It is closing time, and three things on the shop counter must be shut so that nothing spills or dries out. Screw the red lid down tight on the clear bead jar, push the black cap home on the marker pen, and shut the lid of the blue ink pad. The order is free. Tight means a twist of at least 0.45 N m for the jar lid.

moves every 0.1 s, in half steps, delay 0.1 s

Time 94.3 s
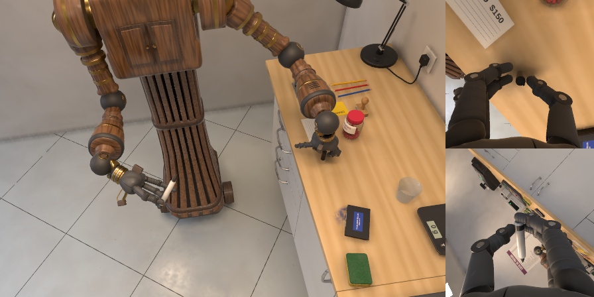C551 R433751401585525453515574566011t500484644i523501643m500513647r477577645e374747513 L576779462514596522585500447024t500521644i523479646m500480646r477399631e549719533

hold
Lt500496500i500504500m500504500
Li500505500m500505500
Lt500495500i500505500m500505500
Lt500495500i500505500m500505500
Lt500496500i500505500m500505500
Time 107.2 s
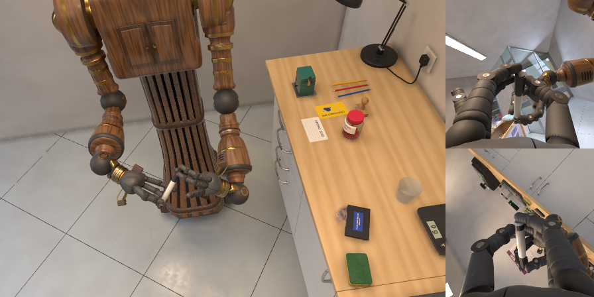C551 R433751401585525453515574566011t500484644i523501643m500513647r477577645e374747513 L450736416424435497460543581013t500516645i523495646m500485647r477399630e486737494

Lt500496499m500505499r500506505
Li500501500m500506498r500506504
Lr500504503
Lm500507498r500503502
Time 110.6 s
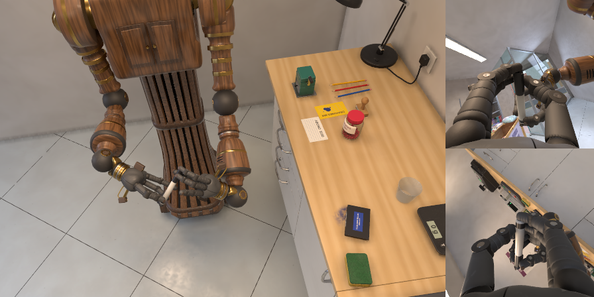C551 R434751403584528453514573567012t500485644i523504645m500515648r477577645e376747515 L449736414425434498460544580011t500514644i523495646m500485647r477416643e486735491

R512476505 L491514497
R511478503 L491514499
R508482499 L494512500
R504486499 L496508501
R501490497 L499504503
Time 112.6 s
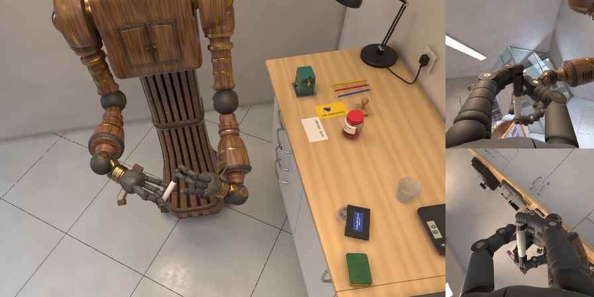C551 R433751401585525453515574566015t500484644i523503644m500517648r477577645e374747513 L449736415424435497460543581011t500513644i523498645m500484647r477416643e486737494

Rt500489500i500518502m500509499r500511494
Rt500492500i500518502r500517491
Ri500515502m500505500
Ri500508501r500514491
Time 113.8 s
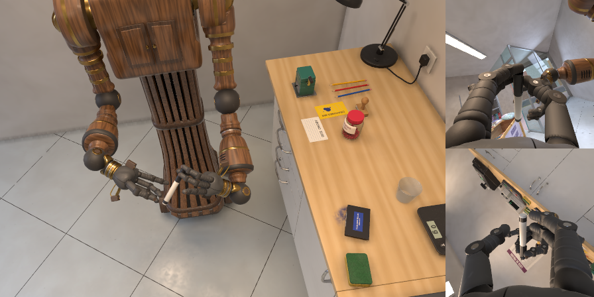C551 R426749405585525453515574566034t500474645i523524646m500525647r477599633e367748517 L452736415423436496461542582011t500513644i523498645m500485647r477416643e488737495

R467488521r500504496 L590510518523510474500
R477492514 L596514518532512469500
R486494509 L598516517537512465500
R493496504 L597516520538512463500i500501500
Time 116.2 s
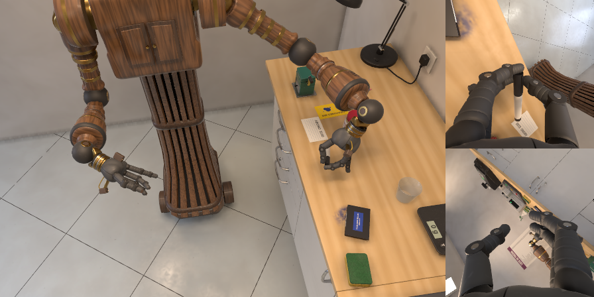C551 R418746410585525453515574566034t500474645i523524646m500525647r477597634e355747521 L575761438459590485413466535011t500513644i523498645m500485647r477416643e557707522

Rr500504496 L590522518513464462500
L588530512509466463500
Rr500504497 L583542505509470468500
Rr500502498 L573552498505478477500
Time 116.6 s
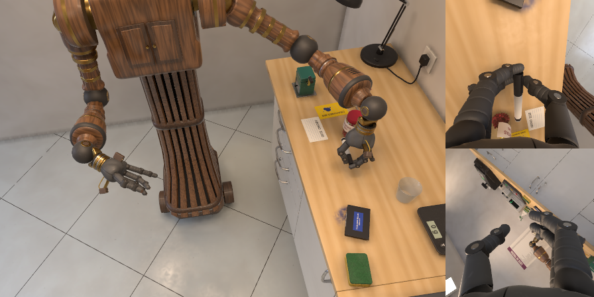C551 R418746410585525453515574566034t500474645i523524646m500525647r477599632e355747521 L596767442490599488401490507011t500513644i523498645m500485647r477416643e558706523

Rr500504497 L562556491501486485500
L543554490501492489500
Rr500501499 L525544492
L511532496
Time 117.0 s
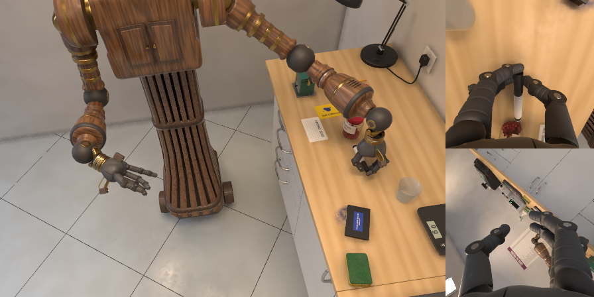C551 R418746410585525453515574566034t500474645i523524646m500525647r477603629e355747521 L610778441504599490400503494011t500513644i523498645m500485647r477416643e554709512

Rr500501499 L502522499
L497516499
L497512499
L498510501t500492497m500514494
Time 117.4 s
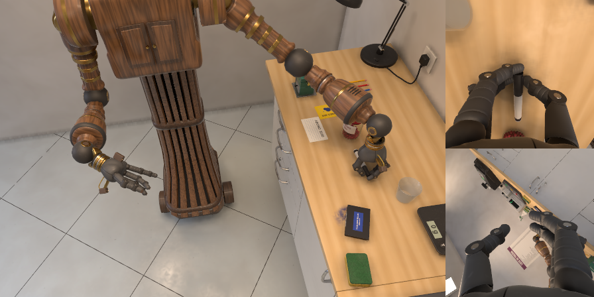C551 R418746410585525453515574566034t500474645i523524646m500525647r477601631e355747521 L612784441504599490400504494011t500513644i523498645m500485647r477416643e552709508

L500506500
L500502500
hold
hold
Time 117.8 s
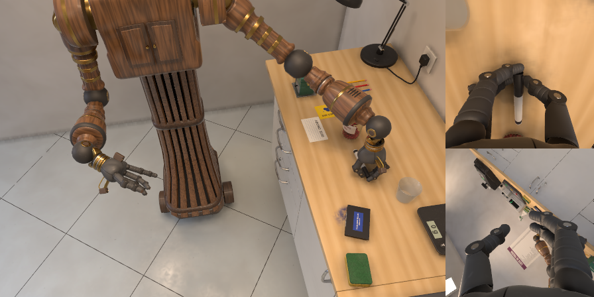C551 R418746410585525453515574566034t500474645i523524646m500525647r477601631e355747521 L612785440504599490400504494010t500513644i523498645m500485647r477416643e551709507

Lt500494498i500501500m500510497
Lt500498499i500501500m500504499r500499499
Lt500501500i500499500m500499500r500499500
Lt500502500i500498500m500498500
Lt500503500i500496500m500497500r500498499
Lt500504500i500495500m500496500
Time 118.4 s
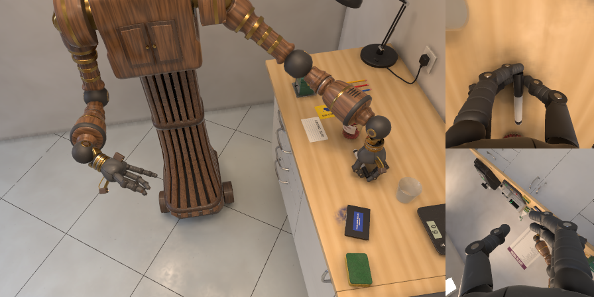C551 R418746410585525453515574566034t500474645i523524646m500525647r477601631e355747521 L611785440504599490400504494014t500514644i523497646m500483647r477416643e551709507

Lt500512500i500480500m500489499r500491494
Lt500512500i500481501m500492499r500489492
Lt500510500m500496499r500492494
Lt500508501r500489491
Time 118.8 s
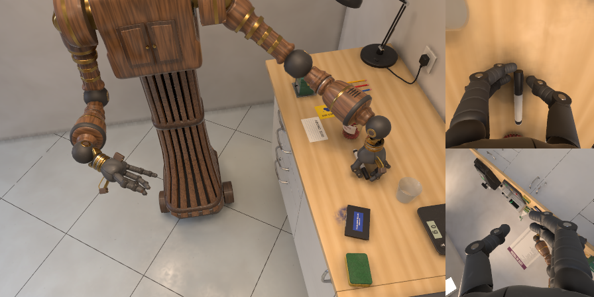C551 R418746410585525453515574566034t500474645i523524646m500525647r477601631e355747521 L611785440504599490400504494030t500523644i523482646m500475647r477410640e551709507

Lm500501500
L501494502t500505500r500490492
L499490503t500504500i500499500r500495496
L499480503t500498500
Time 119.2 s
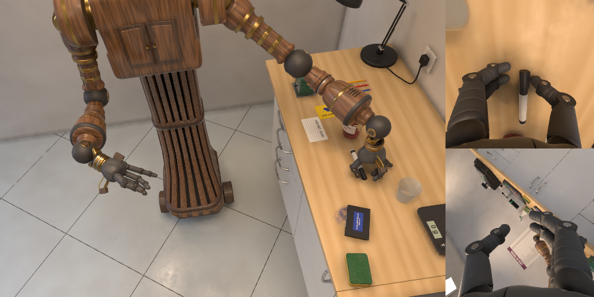C551 R418746410585525453515574566034t500474645i523524646m500525647r477601631e355747521 L611785441504599490400504494037t500529645i523476646m500475646r477404635e552709507

L497470503r500496496
L495460506t500496500
L490456509
L488456510
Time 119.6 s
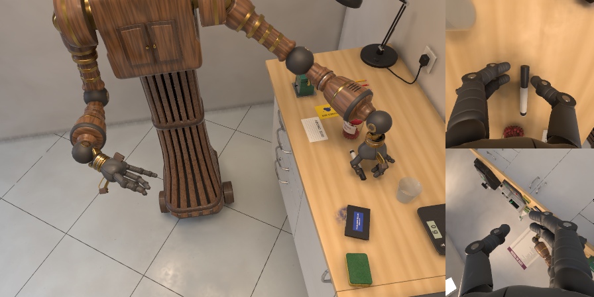C551 R418746410585525453515574566034t500474645i523524646m500525647r477601631e355747521 L611779441505599490400504494036t500528645i523475646m500475646r477402633e554709512

L488464510
L490474509
L494484506r500496496
L497492503
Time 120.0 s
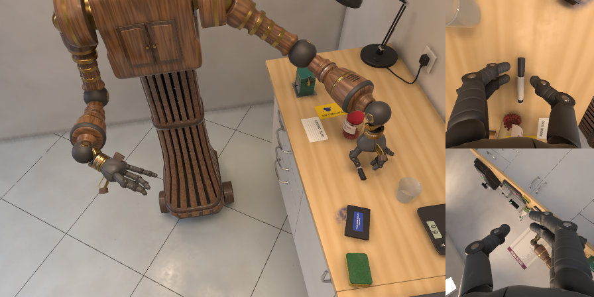C551 R418746410585525453515574566034t500474645i523524646m500525647r477601631e355747521 L608771443505599490400504494035t500527645i523475646m500475646r477403634e557707519

hold
hold
Lr500496497
Rt500496499i500504500m500503499 L498498501t500504500i500495500m500495500
Rt500488499i500512500m500511499 L495488504t500513500i500487500m500487500
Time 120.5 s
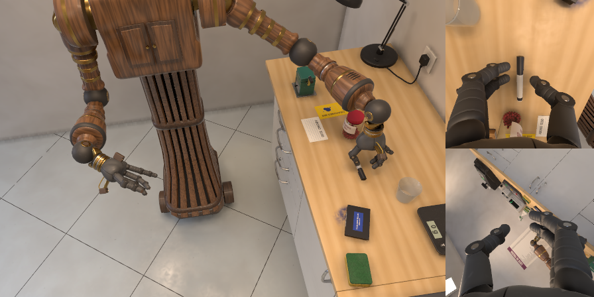C551 R418746410585525453515574566034t500473645i523524646m500525647r477601631e355747521 L608770444504599490400504494035t500527645i523475646m500475646r477402633e557707520

Rt500480500i500520500m500519500 L488476510t500521500i500479500m500479500r500496496
Rt500475500i500525500m500525500 L476460522t500526500i500474500m500475500
Rt500476500i500524500m500523500 L460448534t500523500i500478500m500478500r500496497
L450444541r500497498
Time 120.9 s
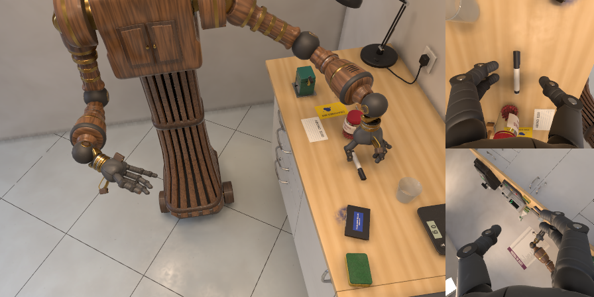C551 R418746410585525453515574566075t500454645i523547647m500547647r477601631e355747521 L604764447505599490400504494078t500548646i523452647m500452647r477401632e560704526

L448450540r500496497
L457464530r500499499
L473478519
Rm500501500 L486490509
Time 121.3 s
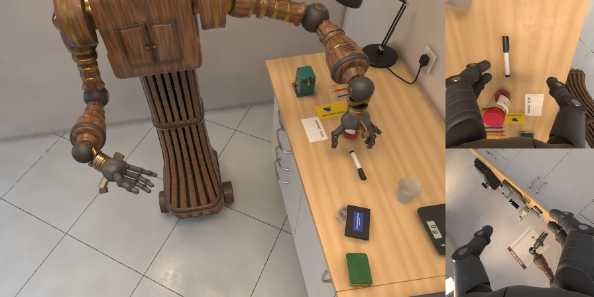C551 R417746410585525453515574566097t500442645i523558647m500557647r477601631e355747521 L594755454505599490400505494098t500558645i523443647m500442647r477398629e568687541

hold
hold
hold
hold
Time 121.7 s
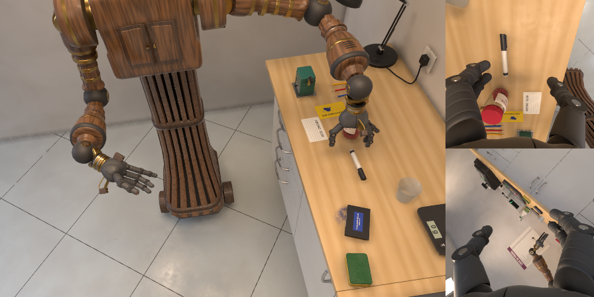C551 R418746410585525453515574566098t500441645i523558647m500558647r477601631e355747521 L593754455505599490400504494099t500559645i523443647m500442647r477398629e570682543

hold
hold
hold
hold
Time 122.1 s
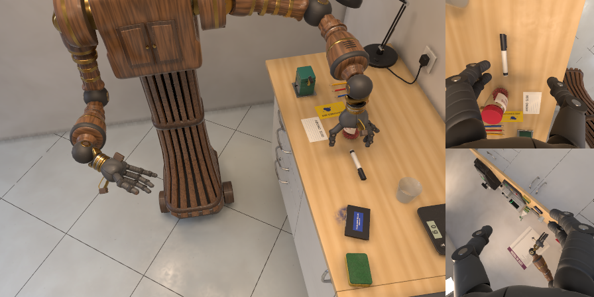C551 R417746410585525453515574566099t500441645i523558647m500558647r477601631e355747521 L593754455504599490400504494099t500559645i523443647m500442647r477398629e570682543

hold
hold
hold
hold
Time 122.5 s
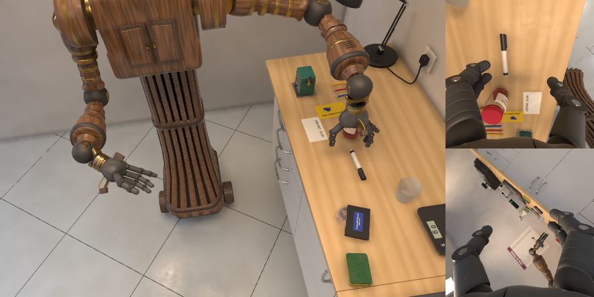C551 R418746410585525453515574566099t500441645i523558647m500558647r477601631e355747521 L593754455504599490400504494099t500559645i523443647m500442647r477398629e570682543

done
